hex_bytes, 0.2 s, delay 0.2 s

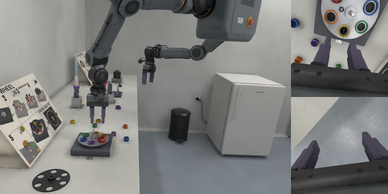R 40 349 1542, -3 100 -1, 50 2 87, 94. L -191 411 949, 1 100 -4, -99 0 -14, 38. Base. Camera 513, 2 29 96, 100 -7 0

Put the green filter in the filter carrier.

80080080080080080000074B83E8167C48F297B985800800800
